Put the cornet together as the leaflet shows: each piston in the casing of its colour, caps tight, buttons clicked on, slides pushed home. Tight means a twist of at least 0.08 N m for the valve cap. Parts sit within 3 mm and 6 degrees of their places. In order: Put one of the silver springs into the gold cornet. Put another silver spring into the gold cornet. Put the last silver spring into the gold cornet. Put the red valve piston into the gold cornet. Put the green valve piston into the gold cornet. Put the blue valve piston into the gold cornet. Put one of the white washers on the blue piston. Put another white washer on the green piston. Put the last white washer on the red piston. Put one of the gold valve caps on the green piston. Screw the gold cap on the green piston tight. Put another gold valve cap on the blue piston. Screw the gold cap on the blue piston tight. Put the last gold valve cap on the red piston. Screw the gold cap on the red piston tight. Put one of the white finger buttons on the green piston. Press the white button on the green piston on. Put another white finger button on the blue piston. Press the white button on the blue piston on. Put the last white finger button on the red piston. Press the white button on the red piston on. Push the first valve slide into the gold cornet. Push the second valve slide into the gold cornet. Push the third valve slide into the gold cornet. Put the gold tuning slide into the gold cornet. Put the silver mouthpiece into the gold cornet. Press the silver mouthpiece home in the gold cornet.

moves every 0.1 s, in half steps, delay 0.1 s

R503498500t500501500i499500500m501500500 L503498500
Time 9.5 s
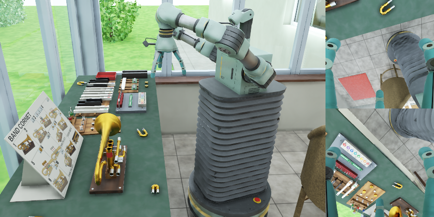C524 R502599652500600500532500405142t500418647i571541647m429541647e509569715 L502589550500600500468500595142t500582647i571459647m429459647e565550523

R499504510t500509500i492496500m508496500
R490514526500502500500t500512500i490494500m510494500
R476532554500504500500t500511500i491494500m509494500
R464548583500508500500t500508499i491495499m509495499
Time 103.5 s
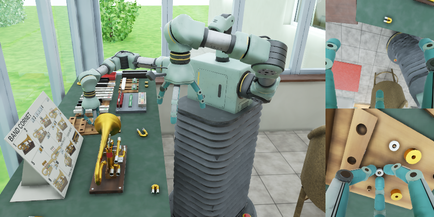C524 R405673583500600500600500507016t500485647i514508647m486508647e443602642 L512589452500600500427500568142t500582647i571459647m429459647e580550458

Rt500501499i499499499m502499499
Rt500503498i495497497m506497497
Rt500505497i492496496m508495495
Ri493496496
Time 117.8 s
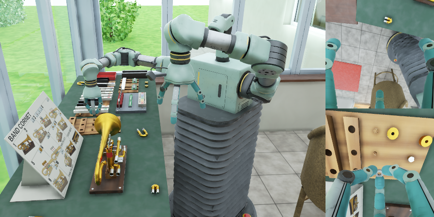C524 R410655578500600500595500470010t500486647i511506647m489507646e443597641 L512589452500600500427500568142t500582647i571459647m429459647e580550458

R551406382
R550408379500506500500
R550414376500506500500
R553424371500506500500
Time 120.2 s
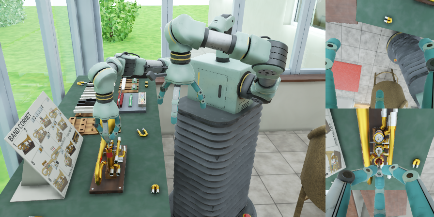C524 R449630474500600500590500456011t500486647i512506647m489506646e458581544 L513589452500600500427500568142t500582647i571459647m429459647e581550458

R502498504
R500500506i494496497m507496497
hold
R500500506
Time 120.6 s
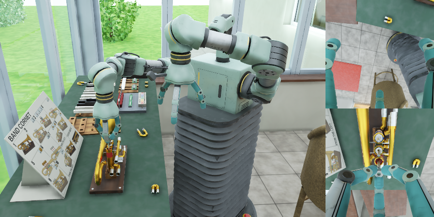C524 R449630474500600500590500456011t500486647i511506647m487506647e458581544 L513589452500600500427500568142t500582647i571459647m429459647e581550458

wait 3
R502498504
R502500504
R502502504
R502504504
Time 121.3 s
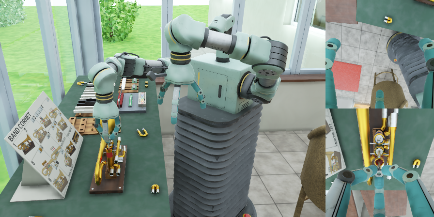C524 R449631475500600500590500456011t500486647i511506647m488506647e458581545 L513589452500600500427500568142t500582647i571459647m429459647e581550458

R502508504
R502512504i495495496m507496496
R502514504
R500514503
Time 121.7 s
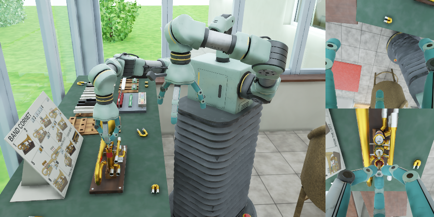C524 R449632475500600500590500456011t500486647i511506647m488506647e457582545 L513589452500600500427500568142t500582647i571459647m429459647e581550458

R500510503
hold
hold
hold
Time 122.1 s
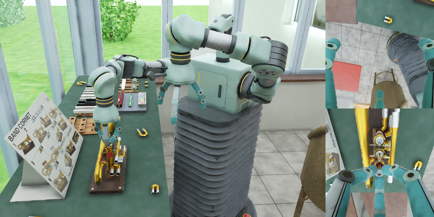C524 R449634475500600500590500456011t500486647i512506646m488506647e457583545 L513589452500600500427500568142t500582647i571459647m429459647e581550458

R503508503
R503518503
R503526503
R502524504t500505498i496497498m504497498
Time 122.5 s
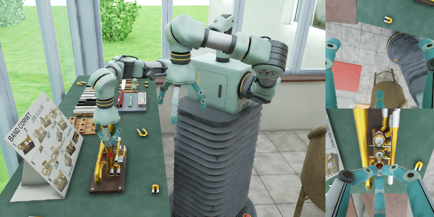C524 R449636475500600500590500456011t500486647i512506646m488506647e456584545 L513589452500600500427500568142t500582647i571459647m429459647e581550458

R502516504t500502499i499499499m501499499
Rt500499500i501500500m499500500
Rt500498500i502501500m498501500
Rt500497500i503502500m497502500
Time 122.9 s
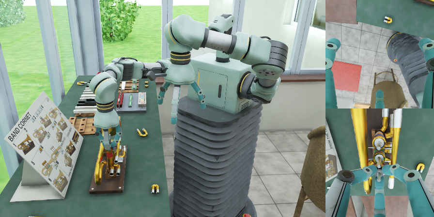C524 R449639475500600500590500456013t500485647i513506647m487507647e456586546 L513589452500600500427500568142t500582647i571459647m429459647e581550458

Rt500496500i504502500m496502500
Rt500495500i505503500m495503500
hold
Ri502502500
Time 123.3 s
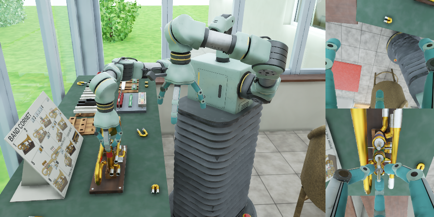C524 R449639475500600500590500456023t500480647i517509646m483509647e456586546 L513589452500600500427500568142t500582647i571459647m429459647e581550458

hold
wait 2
R502478504t500495500i504503500m496503500
R499458510
R492438536500496500500
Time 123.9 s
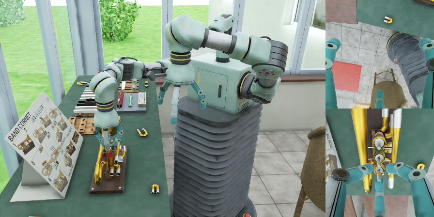C524 R449638475500600500590500456030t500477647i520511647m480511647e456586546 L513589452500600500427500568142t500582647i571459647m429459647e581550458

R485436569500490500500i502501500
R473448609500482500500
R466464638500478500500
R462476655500476500500
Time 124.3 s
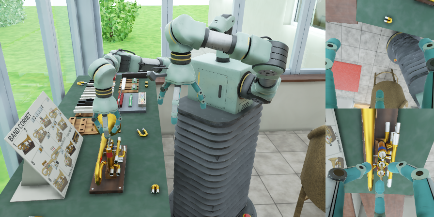C524 R446629486500600499593500462036t500474647i522513647m478513647e451580554 L513589452500600500427500568142t500582647i571459647m429459647e581550458

R460480660501474498500
R462482658503474500500
R462484658503474500500
R463490657502474501500
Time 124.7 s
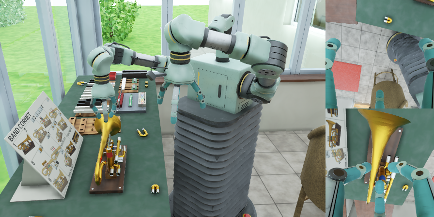C524 R439626512500600500597500476036t500474647i522513647m477513647e441577579 L512589452500600500427500568142t500582647i571459647m429459647e580550458

R462500658501474498500
R463518654501472498500
R463536651501470498500
R466560641502470501500
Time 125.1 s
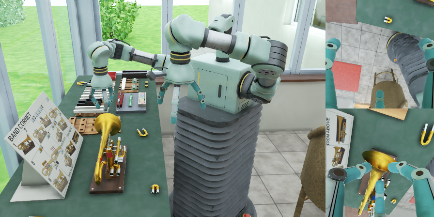C524 R433627538500600500600500491036t500474647i522513647m477513647e438578605 L512589452500600500427500568142t500582647i571459647m429459647e580550458

R469580632502470501500
R473600618502472501500
R476614606501472498500
R480618592500474500500
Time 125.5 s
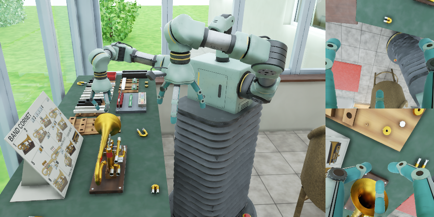C524 R427641560500600500600500508036t500474647i522513647m477513647e439587627 L512589452500600500427500568142t500582647i571459647m429459647e580550458

R484614579500478500500
R487594563502482501500
R492572546502486501500
R496542529
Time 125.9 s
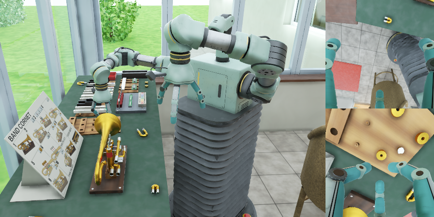C524 R424659573500600500598500521036t500474647i522513647m477513647e443597640 L512589452500600500427500568142t500582647i571459647m429459647e580550458

hold
hold
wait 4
R503496497
hold
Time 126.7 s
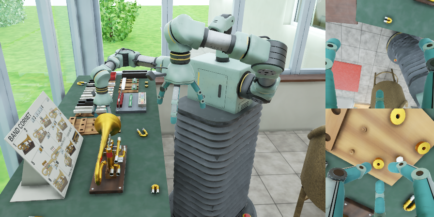C524 R423663575500600500597500523036t500474647i522513647m477513647e444599643 L512589452500600500427500568142t500582647i571459647m429459647e580550458

hold
hold
hold
R503510500
R501524498
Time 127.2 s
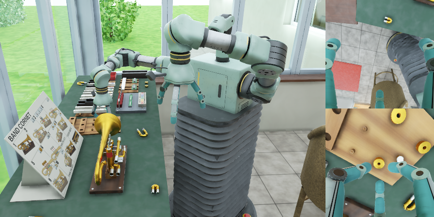C524 R423663575500600500597500523036t500474647i522513647m477513647e444599642 L512589452500600500427500568142t500582647i571459647m429459647e580550458

R503536497
R501540496498498499500t500505500i496498500m504497500
R501540498t500506500m505497500
R503534500t500506500i496498500
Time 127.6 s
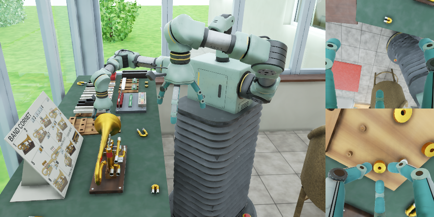C524 R423669574500600500597500524032t500476647i521512647m479512647e443600641 L512589452500600500427500568142t500582647i571459647m429459647e580550458

R504522501t500506500i496497500m505497500
Rt500506500i496497500m505497500
Rt500506500i496497500m505497500
Rt500503498i497499498m504498498
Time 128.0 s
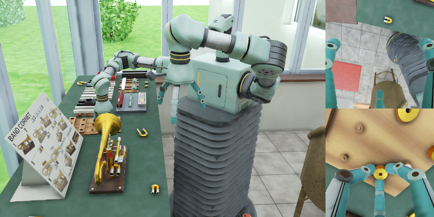C524 R423673574501600500597499524022t500483648i517510647m483510648e443602641 L512589452500600500427500568142t500582647i571459647m429459647e580550458

Rt500506496i493496496m508495495
Ri492496496
hold
Rt500505498
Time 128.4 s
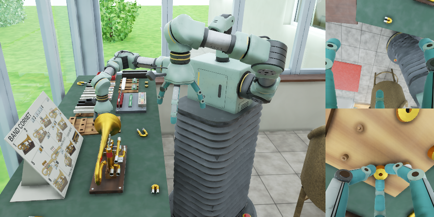C524 R423674575501600500597499524020t500484646i517509646m484510647e443602641 L512589452500600500427500568142t500582647i571459647m429459647e580550458

Ri493497497
hold
R501486498
R503468497
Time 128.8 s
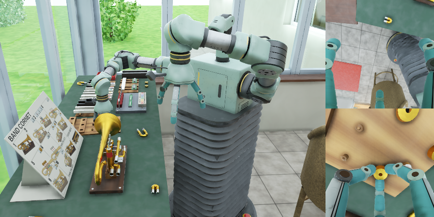C524 R423674575501600500597499524020t500483647i517509646m484509647e443602641 L512589452500600500427500568142t500582647i571459647m429459647e580550458

R505442486499502502500
R511414472
R516390455500504500500
R519372442500506500500e481448443
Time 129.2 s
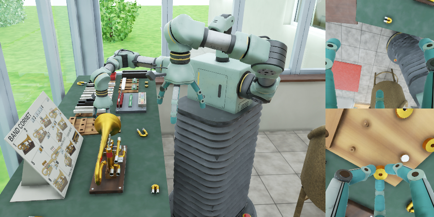C524 R424664572500600499597500523020t500483647i517509646m484509647e443600641 L512589452500600500427500568142t500582647i571459647m429459647e580550458

R521362431500506500500
R525360423502506501500
R528368410502506501500
R533380396501508498500
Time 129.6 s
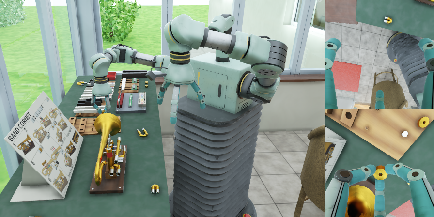C524 R427642560500600500598500520020t500483647i517509646m484509647e440591631 L512589452500600500427500568142t500582647i571459647m429459647e580550458

R536400380501508498500
R541422366500508500500
R543448357500508500500
R547470350
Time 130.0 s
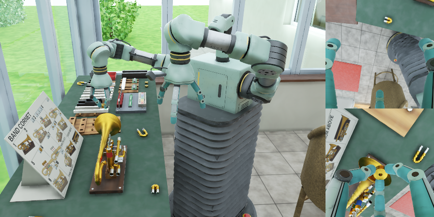C524 R431628543500600500599500516020t500483647i517509646m484509647e438580612 L512589452500600500427500568142t500582647i571459647m429459647e580550458

R547488347500506500500
R548498345499506502500
R547504347499506502500
R547506347497506500500
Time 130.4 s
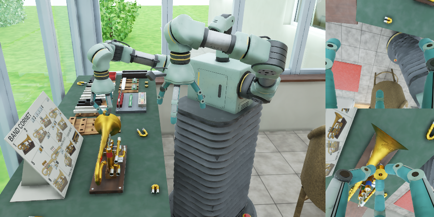C524 R439624515500600501599500512020t500483647i517509646m484509647e439576587 L512589452500600500427500568142t500582647i571459647m429459647e580550458

R546506351497506500500
R544506360499506502500
R537510383499506502500
R527518418
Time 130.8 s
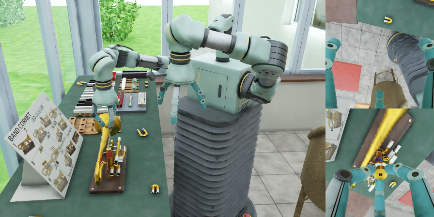C524 R446626490500600500600500508020t500483647i517509646m484509647e447576563 L512589452500600500427500568142t500582647i571459647m429459647e580550458

R515520452
R507512480
hold
hold
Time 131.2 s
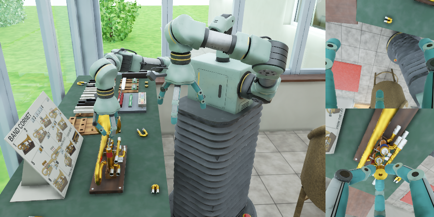C524 R449629481500600500600500507020t500483647i517509646m484509647e454578551 L513589452500600500427500568142t500582647i571459647m429459647e581550458

hold
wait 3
R502498504
R500500506
Ri492498497
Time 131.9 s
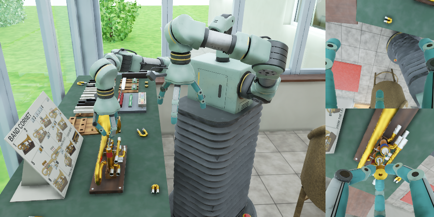C524 R449629481500600500600500507020t500483647i517509646m484509647e454578551 L513589452500600500427500568142t500582647i571459647m429459647e581550458

hold
hold
R500500503
R499504502
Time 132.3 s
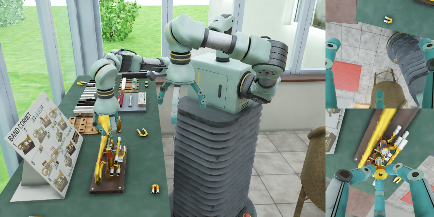C524 R449629481500600500600500507020t500483646i516510646m483509647e453578552 L513589452500600500427500568142t500582647i571459647m429459647e581550458

R497506503
R497508503
R497510503
R500514503
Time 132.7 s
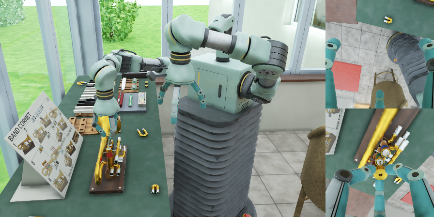C524 R448630481500600500600500507020t500483646i516510646m483509647e453579552 L513589452500600500427500568142t500582647i571459647m429459647e581550458

R500514503
R503514503i493496497m508496496
R503510503
hold
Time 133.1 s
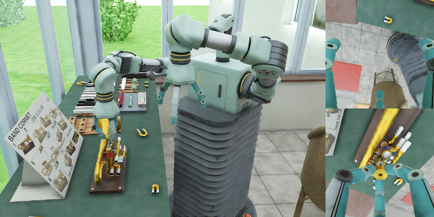C524 R448633481500600500600500507020t500483646i516510646m483509647e452581552 L513589452500600500427500568142t500582647i571459647m429459647e581550458

hold
hold
R500504503
R500512503
R500520503
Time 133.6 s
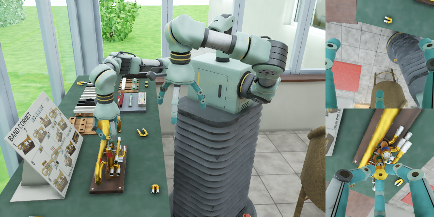C524 R448634481500600500600500507020t500483646i516510646m484509646e452582552 L513589452500600500427500568142t500582647i571459647m429459647e581550458

R502520501
R503520503
R503520503t500504499i495497498m506497498
R503514503t500501499i498499499m502499499
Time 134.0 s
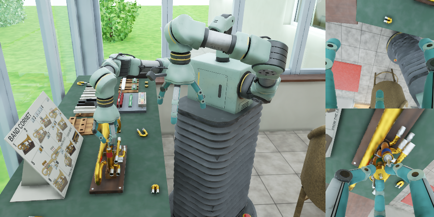C524 R448638481500600500600500507020t500483646i516510646m484509646e451584552 L513589452500600500427500568142t500582647i571459647m429459647e581550458

Rt500499500i501500500m499500500
Rt500498500i502501500m498501500
Rt500497500i503502500m497502500
Rt500496499i504503500m496503500
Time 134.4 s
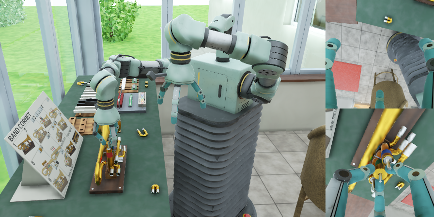C524 R448640481500600500600500507023t500481647i518510646m483510646e451585552 L513589452500600500427500568142t500582647i571459647m429459647e581550458

Rt500493500i507504501m493504501
Ri507505501m493504501
Ri507505501m493504501
Rt500499500i506504501m494504501
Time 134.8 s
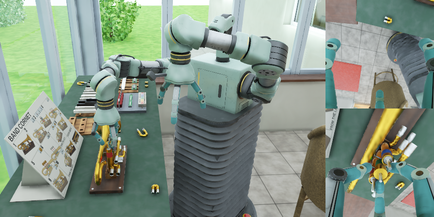C524 R448640481500600500600500507035t500475647i522513646m478513646e451585552 L513589452500600500427500568142t500582647i571459647m429459647e580550458

hold
hold
Ri497498500m502499500
Rm503498500
Ri496497500m504497500
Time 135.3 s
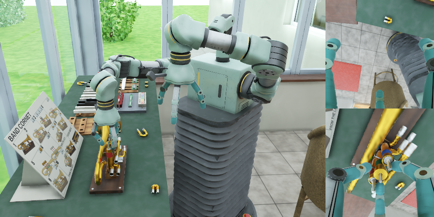C524 R448640481500600500600500507043t500474647i527516647m474516647e451585552 L513589452500600500427500568142t500582647i571459647m429459647e580550458

Ri497498500
Ri497498500
R502498501t500491500i506503499m493504499
R504500498t500489500i509505499m489506499
R510502495i510506499m490505499
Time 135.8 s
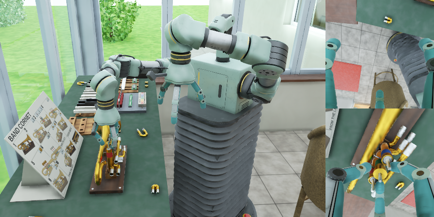C524 R448640481500600500600500507040t500473647i524514647m476514647e451585552 L513589452500600500427500568142t500582647i571459647m429459647e581550458

R512502495i505503500m495503500
R515500495500502500500m499500500
R512500495m501500500
R525500493
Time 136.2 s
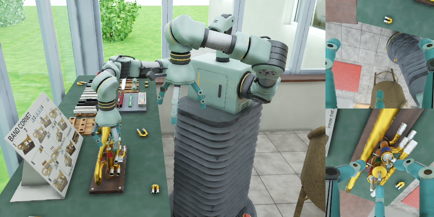C524 R449640480500600500600500507059t500463647i533519646m467519646e452585551 L513589452500600500427500568142t500582647i571459647m429459647e581550458

R542500489
R548498494
R532498509
R513496525
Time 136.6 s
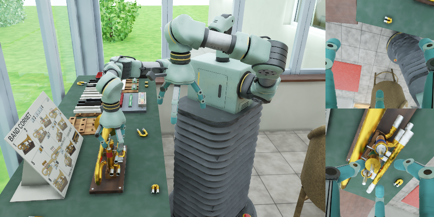C524 R455641478500600500600500506059t500463647i532519646m468519646e453586549 L513589452500600500427500568142t500582647i571459647m429459647e581550458

R502498537
R503498542t500506499
R506498548t500510498
R497498537t500512498
